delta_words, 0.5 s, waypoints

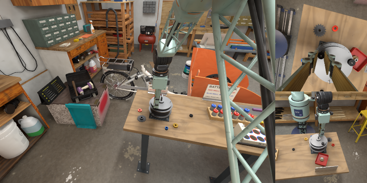R 129 586 634, 0 100 0, 11 0 99, 23. Base. Camera 732, 0 60 80, 100 0 0

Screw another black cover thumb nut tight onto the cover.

R right 0 cw 47 close 23 B500500500
